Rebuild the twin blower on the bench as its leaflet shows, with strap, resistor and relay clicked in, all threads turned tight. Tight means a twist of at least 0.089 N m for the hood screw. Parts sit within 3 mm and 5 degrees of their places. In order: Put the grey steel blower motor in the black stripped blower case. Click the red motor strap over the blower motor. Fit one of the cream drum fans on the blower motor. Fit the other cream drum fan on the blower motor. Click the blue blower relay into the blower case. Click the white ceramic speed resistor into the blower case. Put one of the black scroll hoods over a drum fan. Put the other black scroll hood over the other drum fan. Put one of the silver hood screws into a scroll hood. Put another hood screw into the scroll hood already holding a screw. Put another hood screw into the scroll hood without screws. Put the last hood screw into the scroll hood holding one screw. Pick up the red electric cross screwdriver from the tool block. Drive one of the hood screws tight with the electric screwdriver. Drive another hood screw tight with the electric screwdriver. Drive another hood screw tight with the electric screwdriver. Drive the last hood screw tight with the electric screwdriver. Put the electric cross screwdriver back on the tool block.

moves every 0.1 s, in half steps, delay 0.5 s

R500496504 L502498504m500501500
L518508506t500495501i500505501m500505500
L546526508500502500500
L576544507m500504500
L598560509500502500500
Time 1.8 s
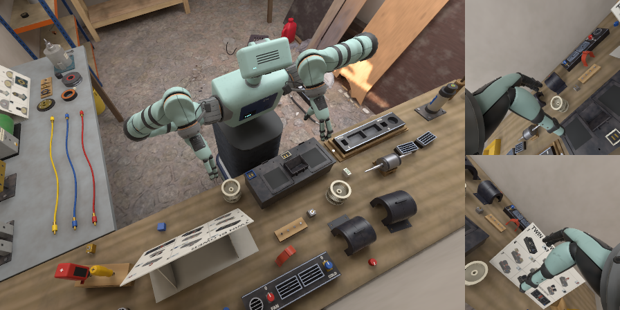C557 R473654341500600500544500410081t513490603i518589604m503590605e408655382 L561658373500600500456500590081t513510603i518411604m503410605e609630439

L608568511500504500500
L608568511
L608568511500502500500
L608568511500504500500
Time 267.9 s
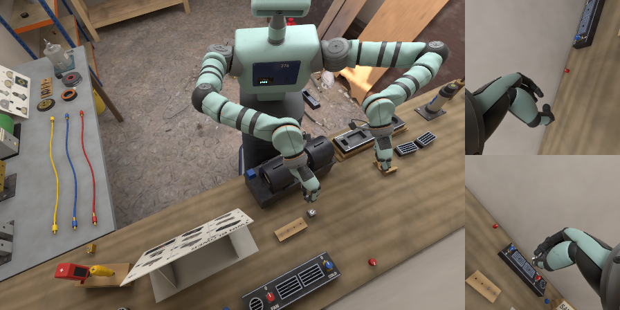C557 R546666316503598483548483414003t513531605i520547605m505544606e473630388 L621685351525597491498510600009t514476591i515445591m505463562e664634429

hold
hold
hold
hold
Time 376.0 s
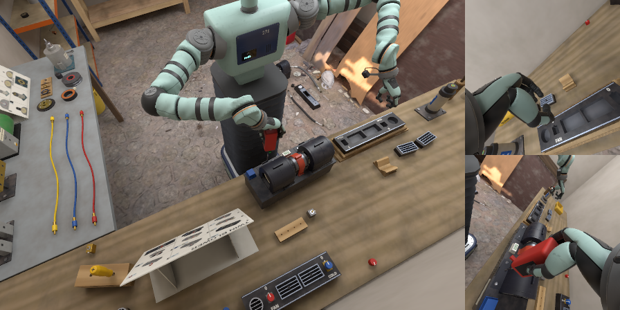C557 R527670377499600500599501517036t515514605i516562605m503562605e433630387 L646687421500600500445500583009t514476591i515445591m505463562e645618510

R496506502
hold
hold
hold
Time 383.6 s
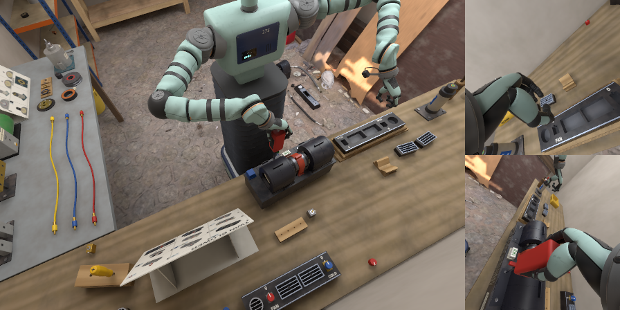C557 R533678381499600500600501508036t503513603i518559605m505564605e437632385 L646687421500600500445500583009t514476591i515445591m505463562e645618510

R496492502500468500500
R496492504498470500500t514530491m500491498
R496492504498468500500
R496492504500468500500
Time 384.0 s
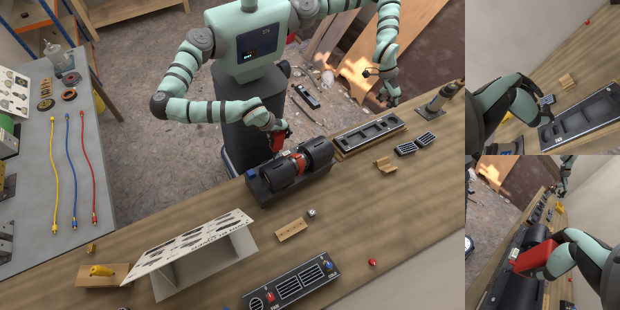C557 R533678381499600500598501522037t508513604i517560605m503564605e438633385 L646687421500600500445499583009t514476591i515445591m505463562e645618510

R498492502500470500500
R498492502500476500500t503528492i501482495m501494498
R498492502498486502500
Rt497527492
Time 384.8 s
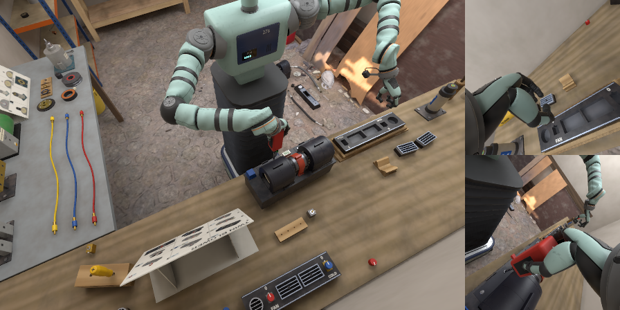C557 R532678381499600499576501565034t525515604i515562605m502560605e447637383 L646687421500600500445499583009t514476591i515445591m505463562e645618511

Rt493527493
hold
R498484504500502500500t494527492
R502462506500506500500
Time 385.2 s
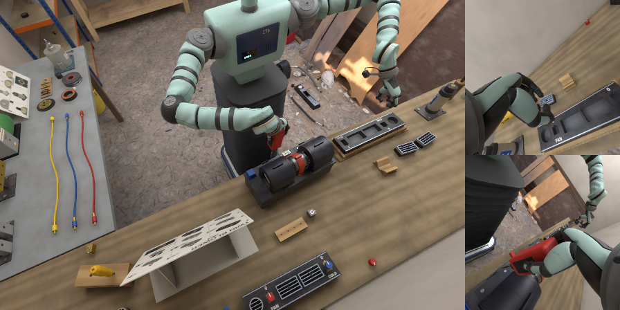C557 R532677381499600499576502565034t524515604i515563605m502560605e447636383 L646687421500600500445500583009t514476591i515445591m505463562e645618511

R512450510500514500500
R526452516500526498500
R538464524500534498500
R548480530502536500500
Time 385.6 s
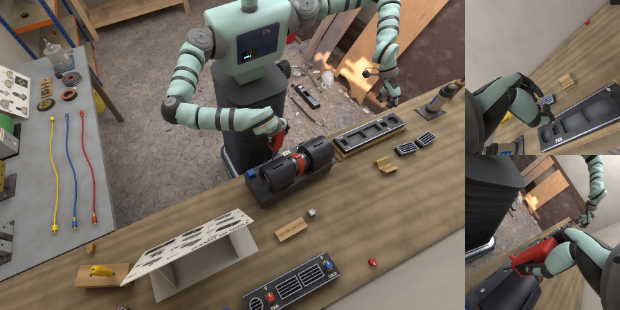C557 R532677381499600499576502565036t517514605i516563605m502562605e447636383 L646687421500600500445499583009t514476591i515445591m505463562e645618510

R554492532500536500500t499527492m501490497
R556496532500536498500e534478496
R554496532500536498500
R554496534500534498500
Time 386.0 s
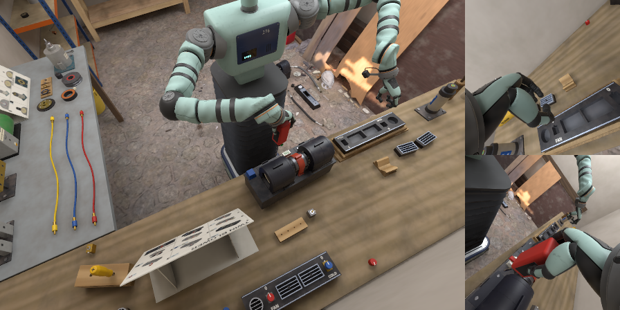C557 R538668384499600499586501550036t513514605i516562605m503563605e448630382 L646687421500600500445500583009t514476591i515445591m505463562e645618510

R550496530500532498500
R540500526500526500500
R524508518498518500500
R510514508
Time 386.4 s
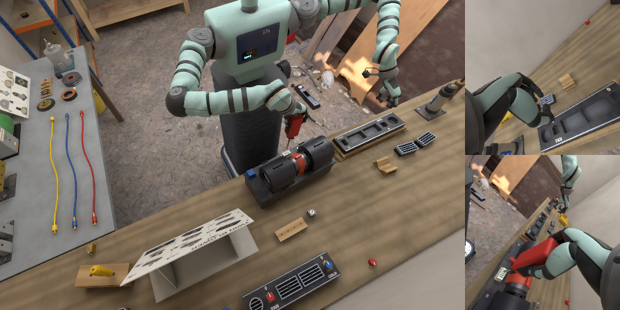C557 R551667390498600500597501525037t511514605i516562605m503563605e456625381 L646687421500600500445499583009t514476591i515445591m505463562e645618510

R500514502500502498500
R496516502
R496512502t503528493i500483496
hold
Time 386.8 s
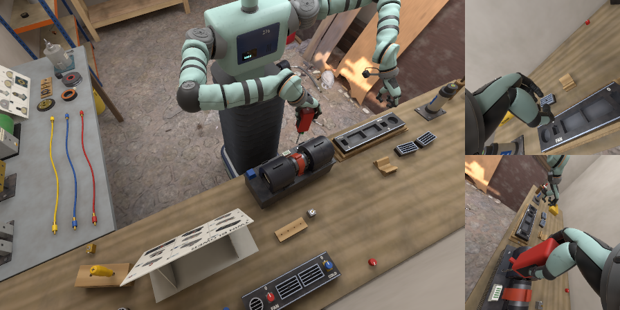C557 R560668395498600500600502507037t511514604i516562605m503563605e464622381 L646687421500600500445500583009t514476591i515445591m505463562e645618510

hold
hold
hold
hold
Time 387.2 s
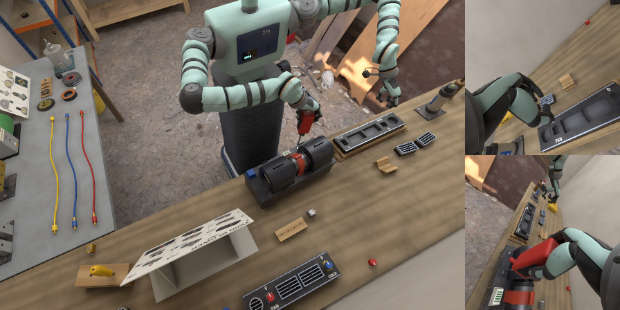C557 R560672395499600500600501505037t511514604i516562605m503563605e465624381 L646687421500600500445499583009t514476591i515445591m505463562e645618510

hold
hold
hold
R494502502498500498500t504528492
R494508504496500496500
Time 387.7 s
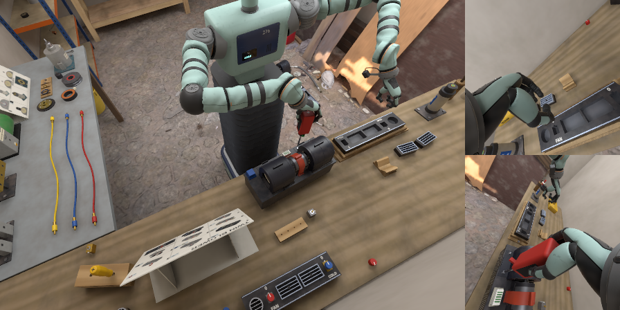C557 R561673395499600500600501505037t511513605i516562605m503563605e465625381 L646687421500600500445499583009t514476591i515445591m505463562e645618511

R494510504498500496500
R496510502
R498510502
R498510502
hold
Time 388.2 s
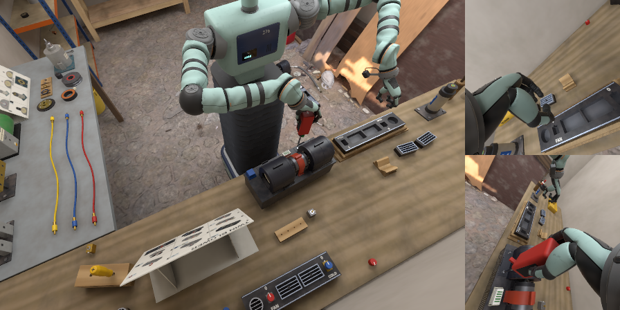C557 R560674395500600499600500505037t512513605i516562605m503563605e465625381 L646687421500600500445499583009t514476591i515445591m505463562e645618510

hold
R496506500500500500500
hold
hold
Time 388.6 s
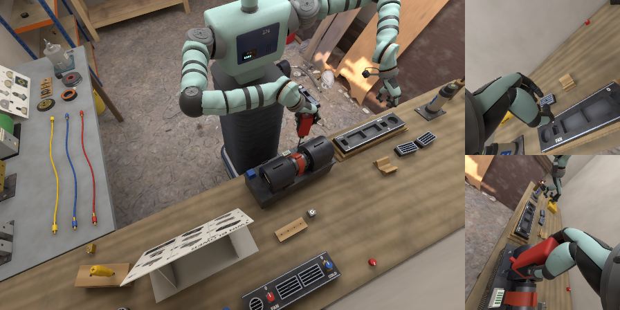C557 R560676396501600499600499505036t513514605i516562605m503563605e464628381 L646687421500600500445500583009t514476591i515445591m505463562e645618510

hold
hold
hold
hold
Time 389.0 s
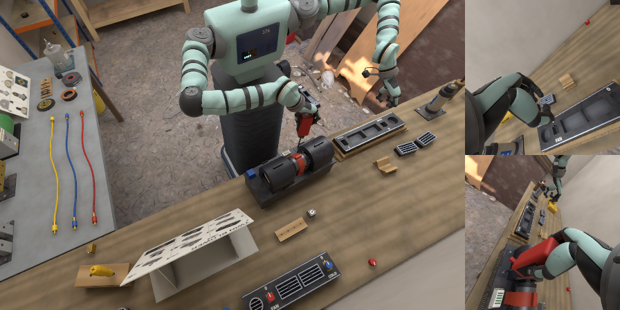C557 R560676396501600498600499505036t513514604i516562605m503563605e464628381 L646687421500600500445500583009t514476591i515445591m505463562e645618510

hold
hold
hold
Rt501528492i501482495
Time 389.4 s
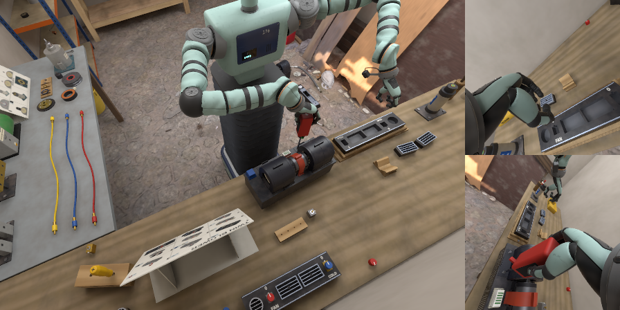C557 R560677396501600498600499505036t513514604i516562605m503563605e464628381 L646687421500600500445500583009t514476591i515445591m505463562e645618510

hold
R496504500
hold
hold
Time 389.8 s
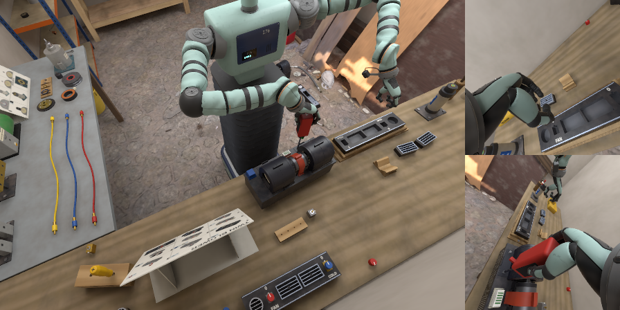C557 R560677396501600498600499505036t513514604i516562605m503563605e464628381 L646687421500600500445500583009t514476591i515445591m505463562e645618510

hold
hold
R496504502
hold
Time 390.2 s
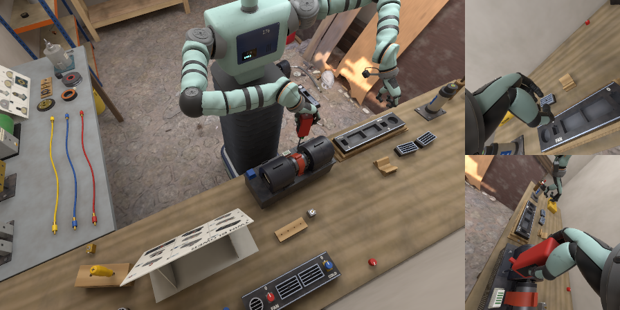C557 R560677396501600498600499505036t511513604i518561605m503563605e464628381 L646687421500600500445500583009t514476591i515445591m505463562e645618510

R496504500t504528492
hold
R498504500
hold
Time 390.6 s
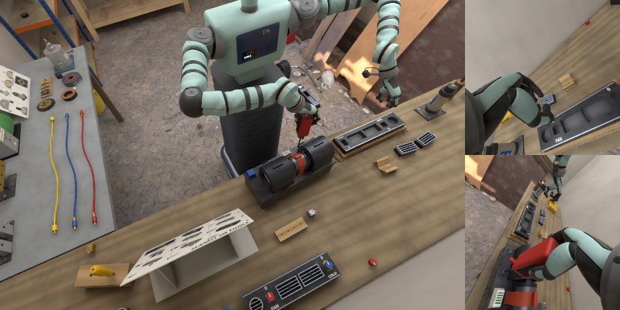C557 R560677396501600498600499505036t511513604i518561605m503563605e464628381 L646687421500600500445500583009t514476591i515445591m505463562e645618510

hold
R496504502
hold
R496504500
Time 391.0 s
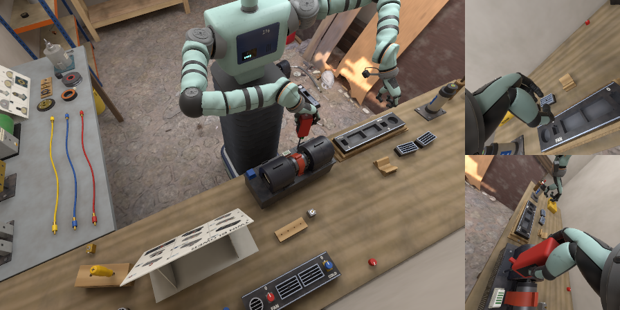C557 R560677396501600498600499505036t511513604i518561605m503563605e464628381 L646687421500600500445500583009t514476591i515445591m505463562e645618510

hold
R496504500
hold
Rt505528492
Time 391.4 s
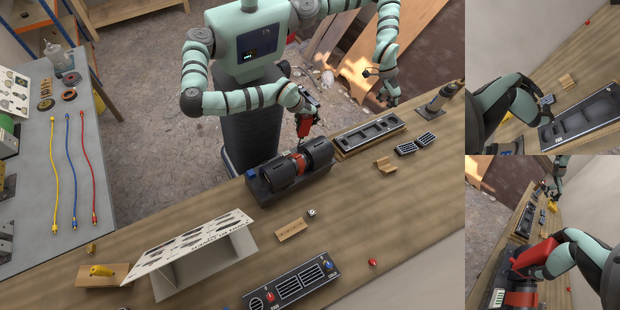C557 R560677396501600498600499505036t512513604i518561605m503563605e464628381 L646687421500600500445500583009t514476591i515445591m505463562e645618510

R496504500
hold
R496504502
hold
